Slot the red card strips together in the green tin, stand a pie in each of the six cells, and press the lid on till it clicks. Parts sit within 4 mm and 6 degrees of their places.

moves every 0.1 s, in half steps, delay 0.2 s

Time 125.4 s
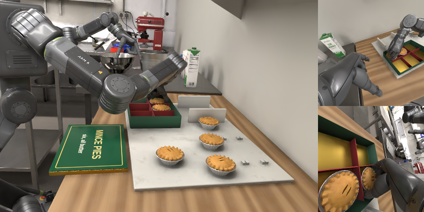C519 R505583509519594528418499557054t515500625i515594626m506544574r490540566l478539560e472553426 L467543551503591458400499491072t516512623i516394624m506456575r490460566l478461560e374528603

R494438495t500491499i500508499
R495430493499502499500
R504438490500510500500t500496500
R512454484500518503500
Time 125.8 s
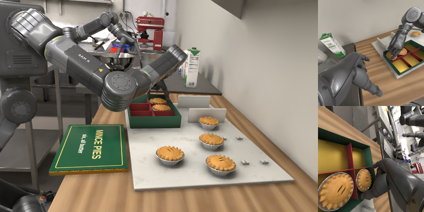C519 R505575508519594528418499557063t515494624i515600625m506544574r490540566l478539560e474550426 L467543551503591458400499491072t516512623i516394624m506456575r490460566l478461560e374528603

R519474479500528506500
R522486479502534507500
R524494476500538508500
R526496475500538508500
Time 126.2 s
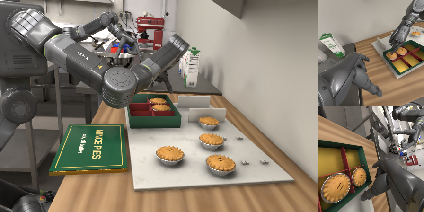C519 R508567505521595525428498569066t515492624i515602625m506544574r490540566l478539560e475547423 L467543551503591458400499491072t516512623i516394624m506456575r490460566l478461560e374528603

R526498475502538507500
R526498475502538507500
R526498472499538507500
R527496473499538507500
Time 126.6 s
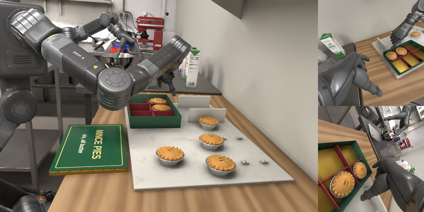C519 R513566500521596521447494584066t515492624i515602625m506544574r490540566l478539560e472546417 L467543551503591458400499491072t516512623i516394624m506456575r490460566l478461560e374528603

R526498475500538506500
R526496475502538507500
R527496473502538507500
R526498475502538507500
